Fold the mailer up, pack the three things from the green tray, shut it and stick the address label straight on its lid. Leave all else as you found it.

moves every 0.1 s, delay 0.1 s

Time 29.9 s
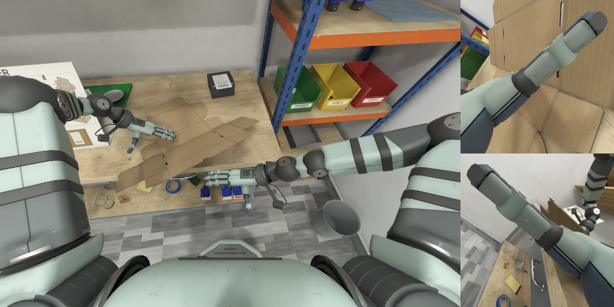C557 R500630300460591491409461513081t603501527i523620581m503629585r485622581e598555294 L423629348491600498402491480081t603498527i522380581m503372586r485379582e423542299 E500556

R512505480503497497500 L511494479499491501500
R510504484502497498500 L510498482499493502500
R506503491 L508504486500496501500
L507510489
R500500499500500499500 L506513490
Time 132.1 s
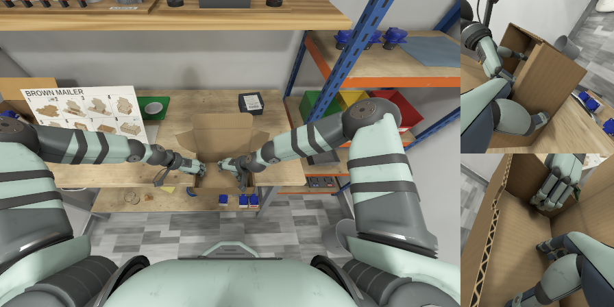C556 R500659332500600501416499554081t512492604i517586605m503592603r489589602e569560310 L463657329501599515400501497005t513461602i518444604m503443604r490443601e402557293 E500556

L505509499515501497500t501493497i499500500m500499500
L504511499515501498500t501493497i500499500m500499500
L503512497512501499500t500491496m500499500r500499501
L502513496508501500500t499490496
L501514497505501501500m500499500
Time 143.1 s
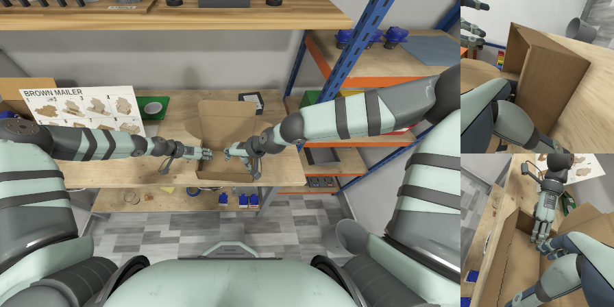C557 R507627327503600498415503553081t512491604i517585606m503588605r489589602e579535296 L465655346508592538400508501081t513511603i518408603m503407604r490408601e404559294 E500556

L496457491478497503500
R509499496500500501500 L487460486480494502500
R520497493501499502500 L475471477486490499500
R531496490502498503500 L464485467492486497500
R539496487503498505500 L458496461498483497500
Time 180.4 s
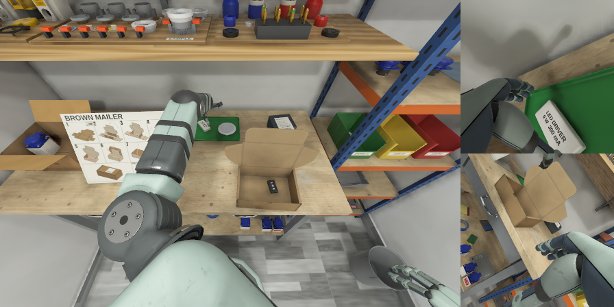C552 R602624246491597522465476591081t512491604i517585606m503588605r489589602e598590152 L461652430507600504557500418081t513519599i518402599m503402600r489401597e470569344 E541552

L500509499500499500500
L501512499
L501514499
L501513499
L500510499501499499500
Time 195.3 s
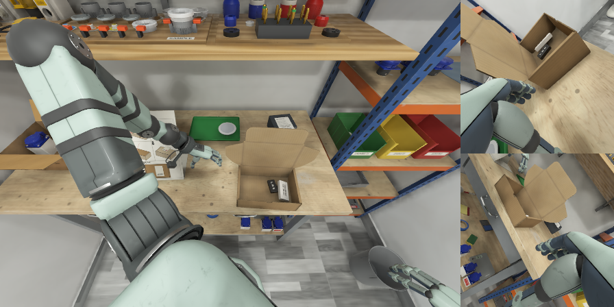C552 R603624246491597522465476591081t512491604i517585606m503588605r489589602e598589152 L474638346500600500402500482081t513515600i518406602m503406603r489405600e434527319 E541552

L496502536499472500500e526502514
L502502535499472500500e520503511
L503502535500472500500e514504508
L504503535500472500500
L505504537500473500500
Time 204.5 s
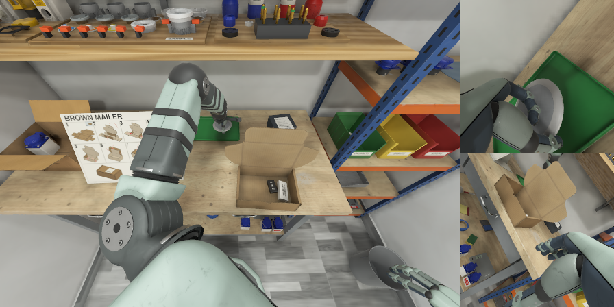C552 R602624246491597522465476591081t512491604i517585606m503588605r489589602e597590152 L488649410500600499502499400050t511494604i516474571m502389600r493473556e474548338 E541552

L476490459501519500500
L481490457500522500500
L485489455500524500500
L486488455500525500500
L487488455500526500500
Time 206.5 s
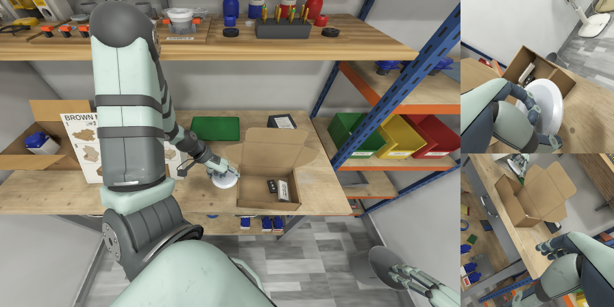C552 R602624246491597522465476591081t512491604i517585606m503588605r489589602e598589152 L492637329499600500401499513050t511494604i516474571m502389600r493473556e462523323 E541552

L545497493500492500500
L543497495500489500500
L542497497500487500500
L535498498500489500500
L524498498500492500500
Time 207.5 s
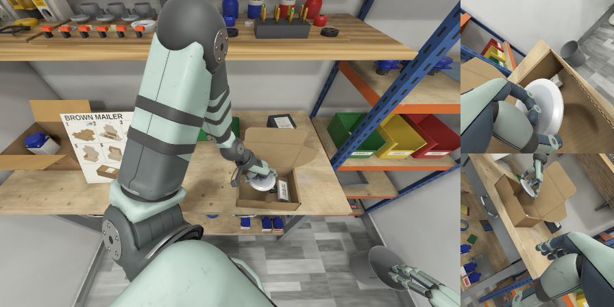C552 R602624246491597522465476591081t512491604i517585606m503588605r489589602e597590152 L524635326497600499401497489050t511494604i516474571m502389600r493473556e487521315 E541552

L499503500500498500500
L498508500500495500500
L497515501500491500500
L496522502500487500500
L496524502500484500500
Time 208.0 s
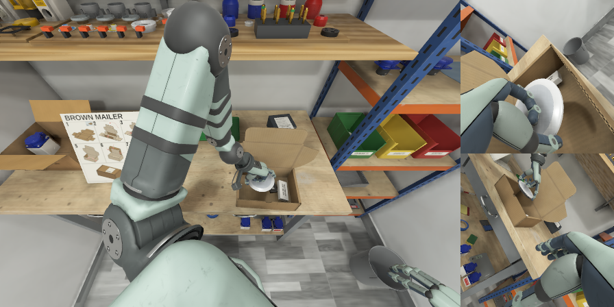C552 R602624246491597522465476591081t512491604i517585606m503588605r489589602e597590152 L524638326498600499401497483050t511494604i516474571m502389600r493473556e489523317 E541552

L497521501500483500500
L497518500500483500500
L497517499500483500500
L497516499501485500500
L497515499501488500500
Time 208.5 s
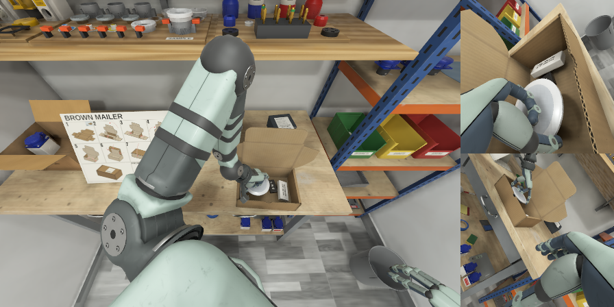C552 R602624246491597522465476591081t512491604i517585606m503588605r489589602e597590152 L523651326498600498413497451050t511494604i516474571m502389600r493473556e499533320 E541552

L497515500500491500500
L498514501500494500500
L498511501500497500500
L498508500
L498504499
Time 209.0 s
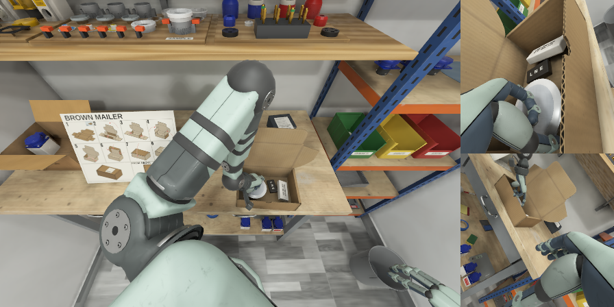C552 R602624246491597522465476591081t512491604i517585606m503588605r489589602e597590152 L522659326498600499421498439050t511494604i516474571m502389600r493473556e508541319 E541552

hold
hold
hold
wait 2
L498500501
L498500502
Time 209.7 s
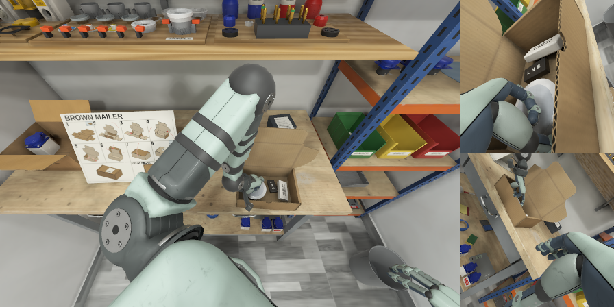C552 R602624246491597522465476591081t512491604i517585606m503588605r489589602e597590152 L522660326498600499421497439050t511494604i516474571m502389600r493473556e508542319 E541552

L498500501500499500500
hold
L499499499
Lt501501500i500500497m501510505
Lt503511500m500493495
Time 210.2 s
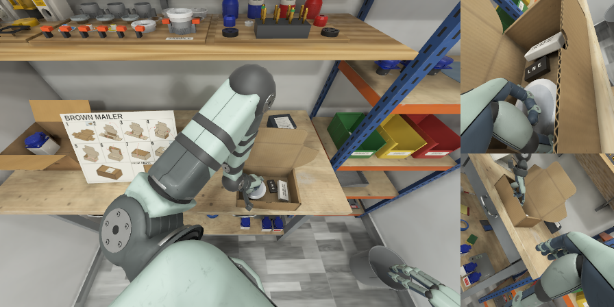C552 R602624246491597522465476591081t512491604i517585606m503588605r489589602e597590152 L522660326498600499422497438050t511494604i516474571m502389600r493473556e508542319 E541552

Lt507505501m500492494
Lt507502502i500499498
Lt501503501i500499498m501495497
Lt496506500i500499498m501499500
Lt495507498i500499497
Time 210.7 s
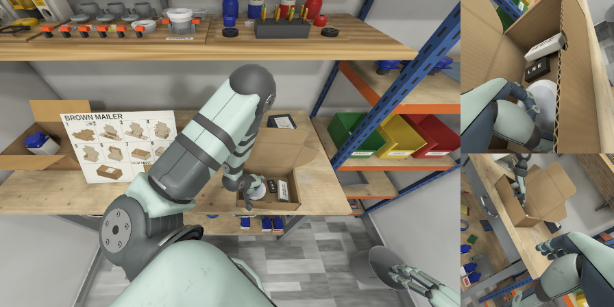C552 R602624246491597522465476591081t512491604i517585606m503588605r489589602e597590152 L522660326498600499422497438063t518502605i516473567m502381594r493473556e508542319 E541552

hold
Li500499497m501501500
Lt499501500m501500500
Li500499498
Li500499498
hold
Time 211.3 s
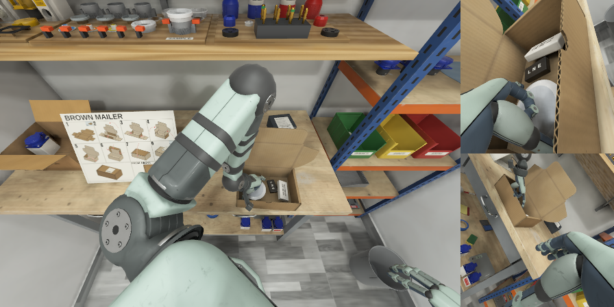C552 R602624246491597522465476591081t512491604i517585606m503588605r489589602e597590152 L522660326498600499422497438071t513509604i516471562m504381595r493473556e508542319 E541552

hold
L499497500
L499493500500501500500
L499487500500504499500
L500481500500507499500i500500499
L500478500500512500500
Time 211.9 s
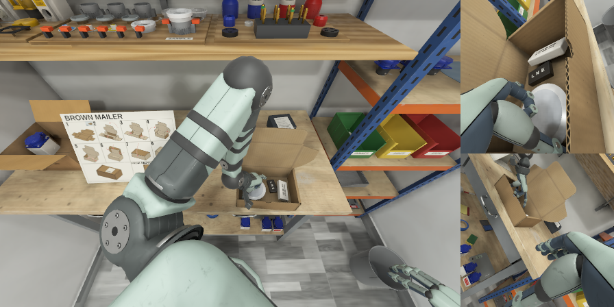C552 R602624246491597522465476591081t512491604i517585606m503588605r489589602e597590152 L522656327498600499419498441071t513509604i516471561m504381595r493473556e506539319 E541552

L501477500500517500500
L502476500500521499500
L502475500500524499500
L498473501500525500500
L491472502500524500500
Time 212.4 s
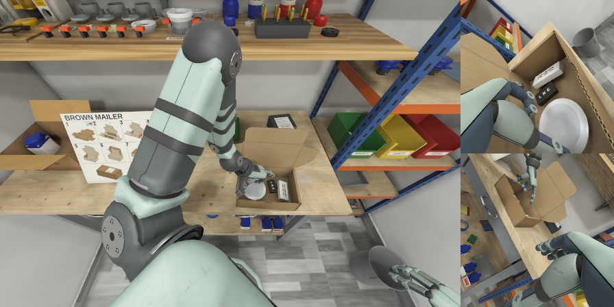C552 R602624246491597522465476591081t512491604i517585606m503588605r489589602e597590152 L524643327498600499403498475071t513509604i516471560m504381595r493473556e492528319 E541552

L476479502500522499500
L459489501500518499500e465494508
L446498502500514499500e463500511
L441502504501511499500
L441505507500508499500
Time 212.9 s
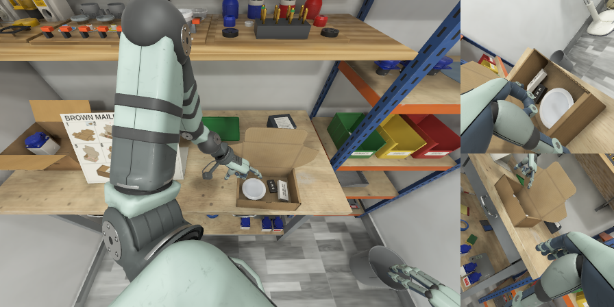C552 R602624246491597523465476590081t512491604i517585606m503588605r489589602e597590152 L507636328498600500400499507071t513509604i516471560m504381595r493473556e473522321 E541552

L442506510500504499500
L449505516500497499500
L460503523500488500500
L469501530500480500500
L475500533500475500500
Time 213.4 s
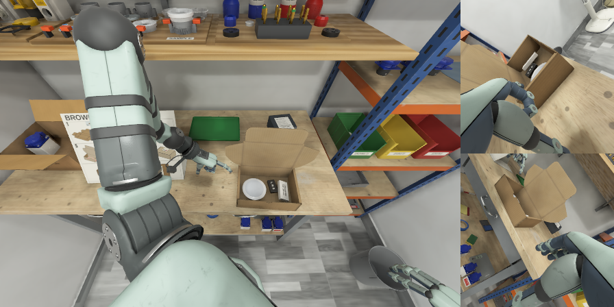C552 R602624246491597522465476591081t512491604i517585606m503588605r489589602e598590152 L478638337501600500400501502071t513509604i516471560m504381595r493473556e453525324 E541552

L480500535500473501500
L483500536500472501500
L491501537500472500500
L499502538500472500500
L505502538500473500500
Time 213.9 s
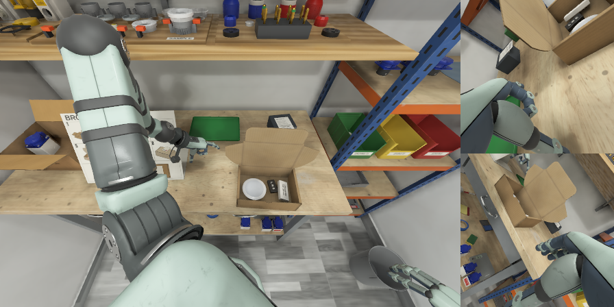C552 R602624246491597522465476591081t512491604i517585606m503588605r489589602e598589152 L469638357500600500413500451071t513509604i516471560m504381595r493473556e446527324 E541552

L507502538500473500500
L509503540500472500500
L513505541500472500500
L517508543499472501500
L521510544499473501500
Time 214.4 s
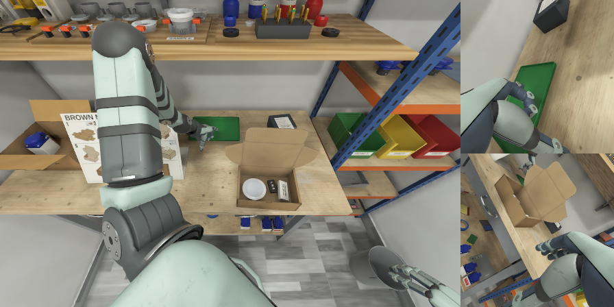C552 R602624246491597522465476591081t512491604i517585606m503588605r489589602e598589152 L474641380500600500449500414071t513509604i516471560m504381595r493473556e454530329 E541552

L526510544500474500500
L528510543500476499500
L530511537499482499500
L533511529498490498500
L536511524498495497500
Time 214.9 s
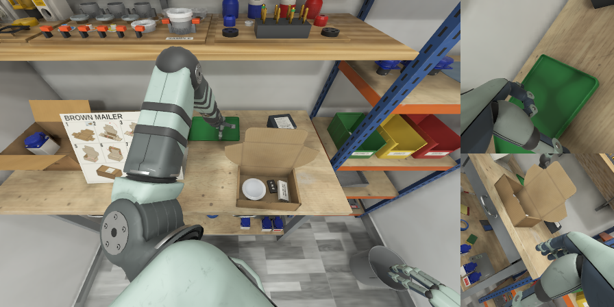C552 R602624246491597522465476591081t512491604i517585606m503588605r489589602e597590152 L490647403501600499488499401071t513509604i516471560m504381595r493473556e473541335 E541552

L537511523498498497500
L538511523498499497500
L537511522498499497500
L531509518498499498500
L522506513499500498500
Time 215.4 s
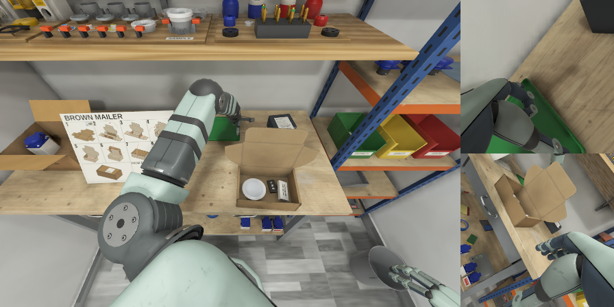C552 R602624246491597522465476591081t512491604i517585606m503588605r489589602e597590152 L511654416507600494492494400071t513509604i516471560m504381595r493473556e484559339 E541552

L512502507500500499500
hold
hold
hold
L499500500
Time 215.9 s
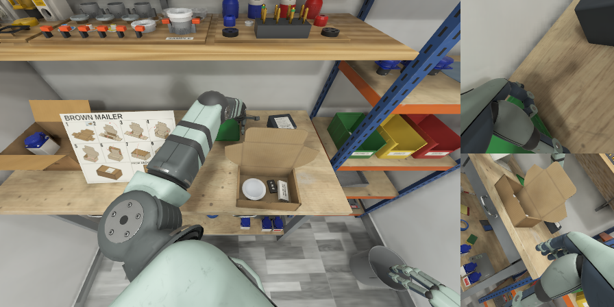C552 R602624246491597522465476591081t512491604i517585606m503588605r489589602e597590152 L516655418508599493493494400071t513509604i516471560m504381595r493473556e488567340 E541552

L499503500
L498508500
L498513500
L496516499
L492512499500500500500
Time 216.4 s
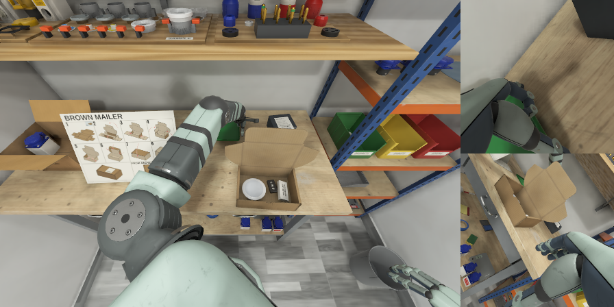C552 R602624246491597522465476591081t512491604i517585606m503588605r489589602e597590152 L516660419508599493493494400071t513509604i516471560m504381595r493473556e488571340 E541552

L487507499500500501500
L480503499500500503500
L473501499500500505500
L468500499500500505500t499499500m498501499
L466500499500500506500t499498500m498500499
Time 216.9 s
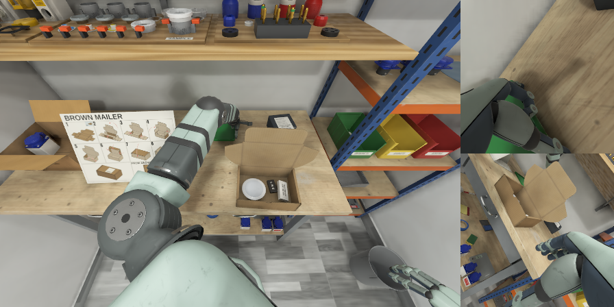C552 R602624246491597522465476591081t512491604i517585606m503588605r489589602e597590152 L505663419502600493493493400071t513509604i516471560m504381595r493473556e485572341 E541552

L466500499500500506500t499496501m497500499
L466500500500500506500t498497501m498500500
L466500500500500507500t498497501m499501502
L466501500500500508500m501501502
L466501500500500509500t498498500m501500501
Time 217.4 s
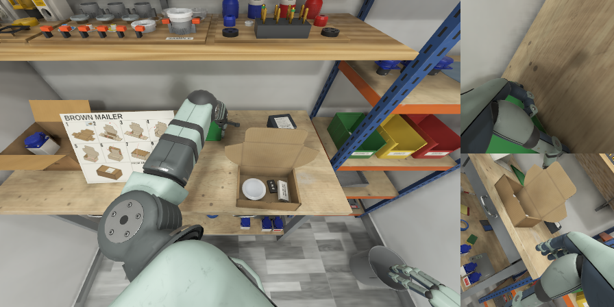C552 R602624246491597522465476591081t512491604i517585606m503588605r489589602e597590152 L487663419490599493493492401068t513507604i516471560m502381595r493473556e480568342 E541552

L466501499500500509500t498499499m502500500
L466501499501500509500t498499500m502501500
L467501500501500509500t500497501
L469502500500500508500t501497501
L469502499500500507500m498501500
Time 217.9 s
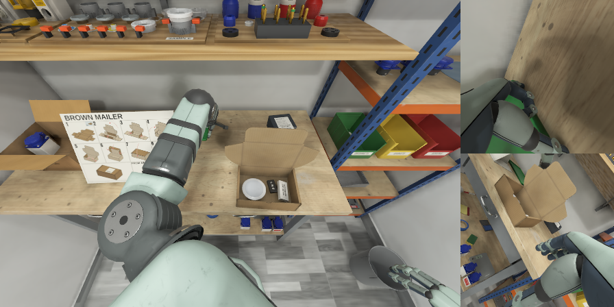C552 R602624246491597522465476591081t512491604i517585606m503588605r489589602e597590152 L468663419473596493495492400067t512506604i516471560m505382595r493473556e478567343 E541552

L469502499500500507500t502498500m496501500
L470502500500500507500t502498501m495501501
L474502500500500506500m495502502
L479502500501500505500m497503503
L485502499501500503500t500499500m500503503
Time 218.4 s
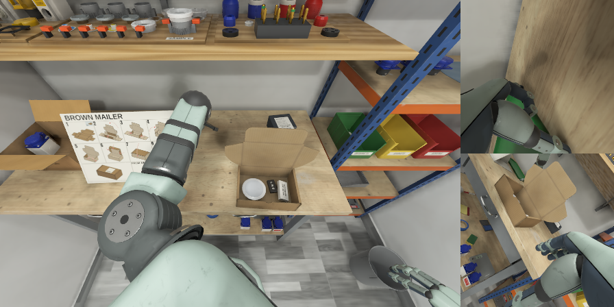C552 R602624246491597522465476591081t512491604i517585606m503588605r489589602e597590152 L453663419461592493496490401067t514506605i516471560m501383595r493473556e475569343 E541552

L491502499500500502500t499501499m504501502
L495502499t498502498m506498499
Lt497497500m507497497
Lm507497496
Lt499497501m505497496
